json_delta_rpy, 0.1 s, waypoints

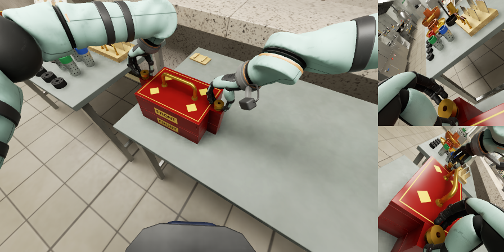R 505 -68 141, 0 -1 -100, 69 72 0, 32, tips 13 17 104, 20 61 105, 6 62 105. L 644 180 142, 0 0 -100, -24 -97 0, 32, tips 13 -17 104, 20 -62 105, 5 -62 105. Base. Camera 202 4 473, 56 3 -83, 4 -100 -1

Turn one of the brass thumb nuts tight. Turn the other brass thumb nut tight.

{"right": {"position": {"x": 0.5, "y": -0.3, "z": 0.5}, "rotation": {"roll": 0.5, "pitch": 0.2, "yaw": -3.6}, "grip": 0.27, "thumb": {"thumb_x": 0.0, "thumb_y": 5.0, "thumb_z": 0.0}, "index": {"index_x": 0.0, "index_y": -5.0, "index_z": 0.0}, "middle": {"middle_x": 0.0, "middle_y": -5.0, "middle_z": 0.0}}, "left": {"position": {"x": -0.5, "y": -0.3, "z": -0.7}, "rotation": {"roll": 0.5, "pitch": 0.1, "yaw": -3.0}, "grip": 0.29, "thumb": {"thumb_x": -1.0, "thumb_y": -4.0, "thumb_z": 0.0}, "index": {"index_x": 0.0, "index_y": 6.0, "index_z": 0.0}, "middle": {"middle_x": 0.0, "middle_y": 4.0, "middle_z": 0.0}}, "base": {"forward": -0.2, "left": 0.1, "turn_left": 0.1}}
